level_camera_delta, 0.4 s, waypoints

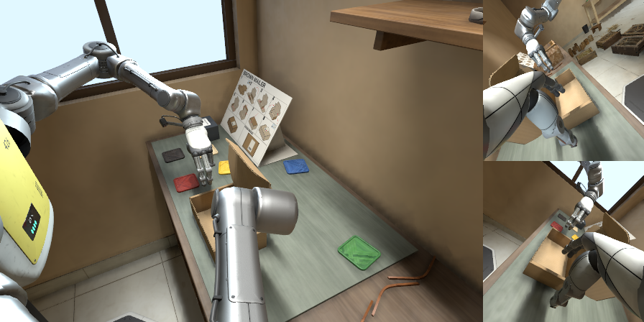R -35 542 468, -7 99 12, -36 -14 92, 95, tips 10 -4 134, 26 107 136, 7 107 135, -11 43 72. L -163 547 719, 4 99 -14, -41 14 90, 95, tips 10 5 134, 26 -107 136, 7 -107 135, -11 -43 71. Base. Camera 690, -3 58 82, 100 6 0

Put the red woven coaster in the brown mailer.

R584500421491555497501t500500500i500499500m500500500r500500500 L425535606514507503501t500500500i500500500m500500500r500500500
